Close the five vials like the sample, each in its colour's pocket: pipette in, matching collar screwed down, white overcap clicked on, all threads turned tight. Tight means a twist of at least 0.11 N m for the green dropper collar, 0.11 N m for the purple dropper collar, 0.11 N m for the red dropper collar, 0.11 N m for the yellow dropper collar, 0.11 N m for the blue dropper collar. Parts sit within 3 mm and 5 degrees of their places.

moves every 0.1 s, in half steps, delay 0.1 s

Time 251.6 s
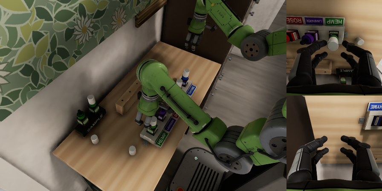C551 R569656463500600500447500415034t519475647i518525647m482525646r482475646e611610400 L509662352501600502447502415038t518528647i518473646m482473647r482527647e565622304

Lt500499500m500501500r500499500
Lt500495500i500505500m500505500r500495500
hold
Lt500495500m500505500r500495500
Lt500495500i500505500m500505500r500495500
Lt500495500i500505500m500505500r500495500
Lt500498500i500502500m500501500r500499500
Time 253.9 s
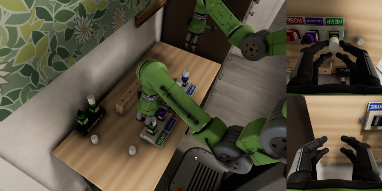C551 R569656463500600500447500415034t519475647i518525647m482525646r482475646e611610400 L509662352501600502447502415023t518519647i518480647m482488645r482513645e565622304

hold
Li500507498r500500501
Lt500496499m500499501r500501501
Li500506499
Lt500498499i500503499
Lt500500499i500500499m500501499r500499499
Lt500501500i500499500m500500499r500501499
Lt500502500i500498500m500499499r500502499
L502500499t500503500i500498500m500497500r500503500
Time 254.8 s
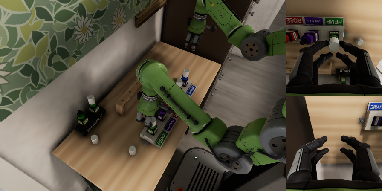C551 R569656463500600500447500415034t519475647i518525647m482525646r482475646e611610400 L509662352501600502447502415025t518520647i518479647m482488644r482512644e565622304

Lt500504500i500497500m500496500r500504500
Lt500505500i500495500m500491501r500508501
Lt500503500i500496500m500491502r500509502
Lm500492502r500508502
Li500501500m500495502
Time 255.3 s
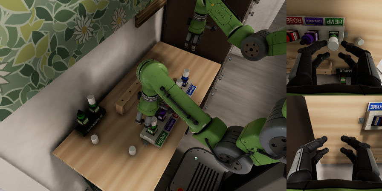C551 R569656463500600500447500415034t519475647i518525647m482525646r482475646e611610400 L509662352501600502447502415035t518525647i518474647m482479645r482521645e565622304

Lm500497501
hold
Lr500501500
hold
Lm500499500
L501484497t500504500i500496500m500495500r500505500
L498462497
L479450494501502502500
